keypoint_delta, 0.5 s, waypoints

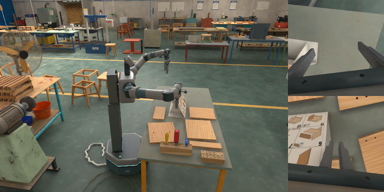R 347 1072 1916, 0 100 0, -43 0 -90, 16. L 283 862 2522, 0 100 0, -7 0 100, 128. Base. Camera 1220, -1 44 90, 100 1 0

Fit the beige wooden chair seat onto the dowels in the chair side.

R501501500501499504497499496 L501500500 B506510496
